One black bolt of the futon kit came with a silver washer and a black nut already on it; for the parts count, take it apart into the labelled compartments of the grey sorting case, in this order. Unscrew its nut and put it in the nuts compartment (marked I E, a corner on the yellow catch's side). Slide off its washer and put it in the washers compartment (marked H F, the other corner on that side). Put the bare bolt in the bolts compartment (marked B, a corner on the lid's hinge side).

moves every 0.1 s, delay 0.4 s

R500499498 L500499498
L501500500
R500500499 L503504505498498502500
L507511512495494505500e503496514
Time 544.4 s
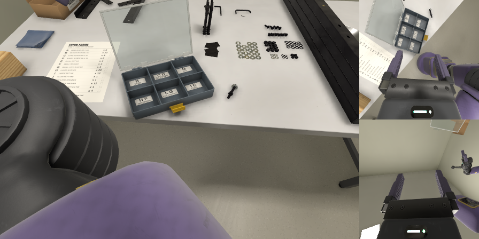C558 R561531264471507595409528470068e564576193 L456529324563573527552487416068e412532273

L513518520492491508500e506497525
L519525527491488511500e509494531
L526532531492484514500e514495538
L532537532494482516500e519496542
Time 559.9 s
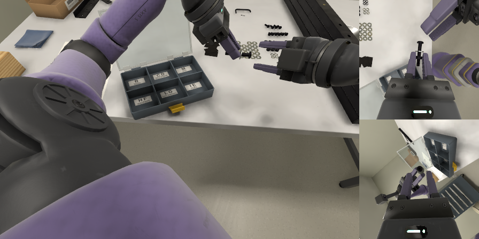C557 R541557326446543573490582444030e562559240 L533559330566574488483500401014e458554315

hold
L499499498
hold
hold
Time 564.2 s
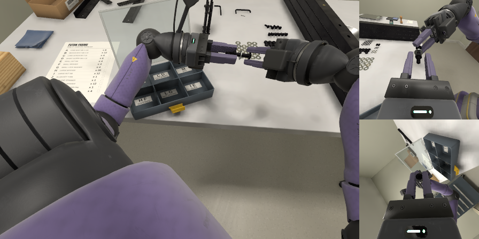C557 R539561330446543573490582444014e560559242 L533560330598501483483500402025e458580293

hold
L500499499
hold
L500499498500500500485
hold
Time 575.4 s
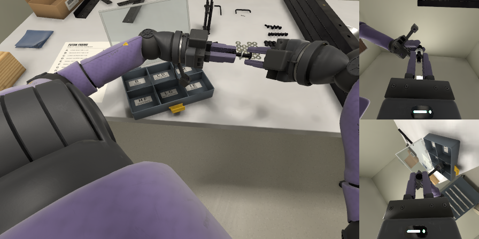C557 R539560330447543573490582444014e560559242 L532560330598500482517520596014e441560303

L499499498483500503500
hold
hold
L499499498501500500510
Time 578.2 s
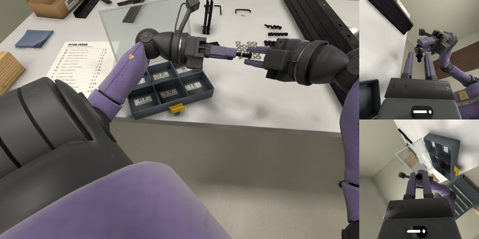C557 R539560330447543573490582444014e560559242 L532560330598501482484454413023e455578294

L500498498556501490500
L500499498556501490500
L500499498556501489500
L500499498551501490500
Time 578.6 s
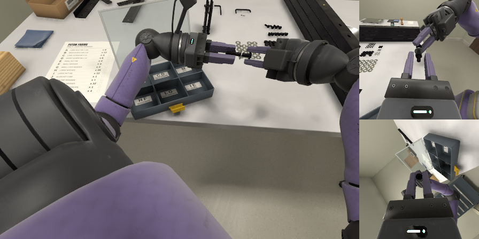C557 R539560330447543573490582444014e560559242 L532560330598501482483528406023e460581292

L500499499530500495500
hold
L499499498501500500500
hold
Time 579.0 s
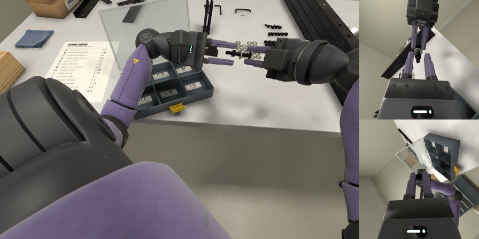C557 R539560330447543573490582444014e560559242 L532560330598501482492592462023e464582291

L500499498500500500487
hold
hold
hold
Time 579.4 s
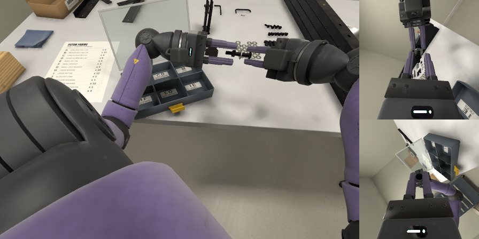C557 R539560330447543573490582444014e560559242 L532560330598501482493594465023e464582291

hold
hold
hold
L500499499500500500490
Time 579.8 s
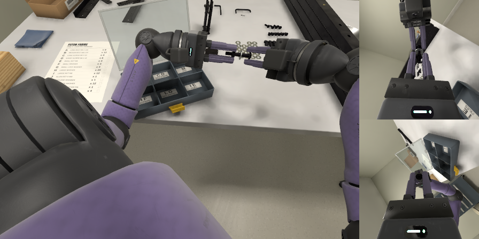C557 R539560330447543573490582444014e560559242 L532560330598501482493593465014e464582291

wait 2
L499500498495500501500
L499500498475500505500
L500499498455500508500
L500499498447499510500e497497503
L499500498446499510500
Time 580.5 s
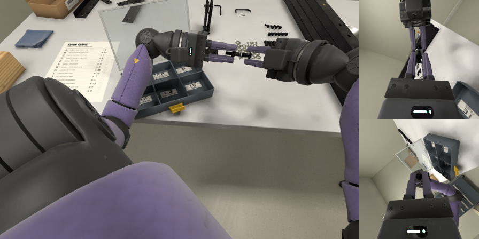C557 R539560330447543573490582444014e560559242 L532560330598501482493593464013e464582292

L499500498446500510500
L500500498446500510500
L500500498445499511500
L499500498445500511500
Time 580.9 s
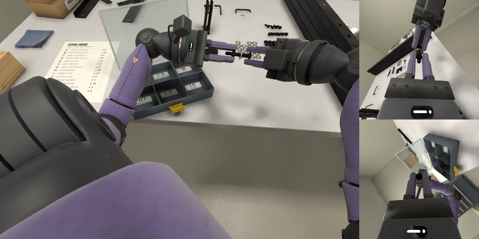C557 R539560330446543572490582444014e560559242 L532560330598501482484540410013e461581292

L499500498446500510500
L499500498446499511500
L500499498445500511500
L500500497445500510500
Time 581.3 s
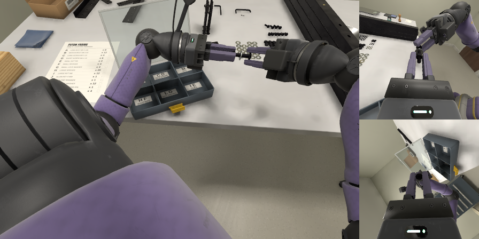C557 R539561330446544572490582444014e560559242 L532560330598501482483468407013e457579294

L499500498446500511500e492492505
L499500497446500511500
L499499498446500511500
L499499498446500510500
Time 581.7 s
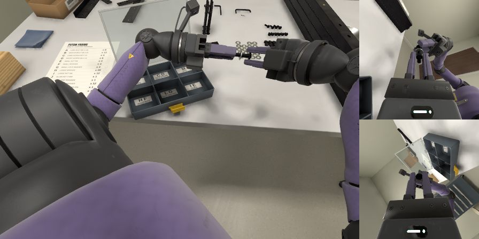C557 R539560330446543572490582444014e560559242 L532560330598500482495404472013e452575296

L499500498445500510500
L500500497446500511500
L500499497446500511500
L499499498446500510500
